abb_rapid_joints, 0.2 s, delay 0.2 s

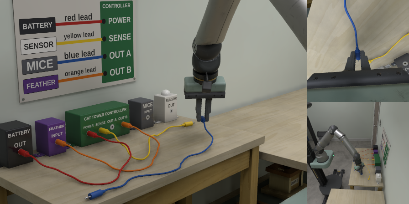R joints 3 38 -22 100 13 29 15, 588 -224 56, 21 -21 -96, 69 72 -1, 12. Torso joints 468. Base. Camera -251 847 419, 68 -70 -23, -72 -70 0
MoveAbsJ [2.9,38.4,-22.3,99.7,12.5,29.1,14.9], vmax, fine, tool0;
g_MoveTo 12.3;
Set_torso [468.3];
Set_base [0.0,0.0,0.0];

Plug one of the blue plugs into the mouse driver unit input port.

MoveAbsJ [14.0,43.5,-4.1,86.2,9.2,33.6,-14.3], vmax, fine, tool0;
g_MoveTo 0.2;
Set_base [0.0,-0.1,0.0];
